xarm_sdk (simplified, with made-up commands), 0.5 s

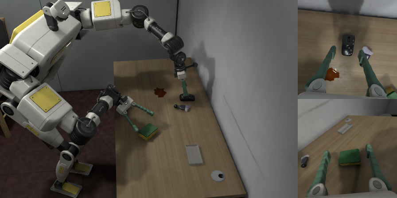R 611 -47 86, 86 -26 -43, -35 -93 -13, 124. L 774 309 78, 23 7 -97, 28 -96 0, 80. Camera 937 -1136 1204, -20 74 -64, 96 27 0
right.set_servo_cartesian([611.4, -46.9, 85.8, -162.8, -63.3, -36.1])
right.set_gripper_position(850)
left.set_servo_cartesian([774.4, 308.5, 78.4, -179.9, -14.2, 16.4])
left.set_gripper_position(546)

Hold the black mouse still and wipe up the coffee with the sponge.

right.set_servo_cartesian([612.5, -36.9, 78.1, -179.8, -65.2, -22.4])
left.set_servo_cartesian([780.9, 308.5, 71.9, -179.8, -15.1, 17.2])
